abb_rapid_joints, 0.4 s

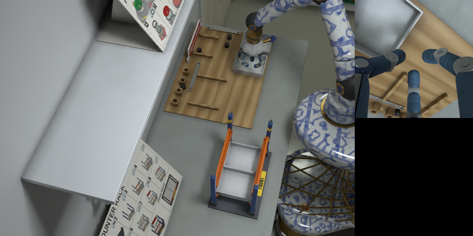R joints 52 39 30 109 -29 41 -100, 448 -213 121, -1 0 -100, -9 100 0, 26, tips 0 -21 147, 18 11 147, -18 10 147. Torso joints 578. Base. Camera 287 1074 1684, 21 -50 -84, -96 -28 -8
MoveAbsJ [52.0,39.0,29.7,108.5,-28.7,40.5,-100.3], vmax, fine, tool0;
g_MoveTo 26.3;
Set_thumb [0.0,-21.1,146.9];
Set_index [18.4,10.6,146.6];
Set_middle [-18.4,10.5,146.9];
Set_torso [577.8];
Set_base [0.0,0.0,0.0];

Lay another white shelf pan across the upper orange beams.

MoveAbsJ [49.2,45.9,23.9,106.5,-31.8,34.4,-95.2], vmax, fine, tool0;
g_MoveTo 26.0;
Set_index [19.0,10.9,147.1];
Set_middle [-18.3,10.3,146.9];
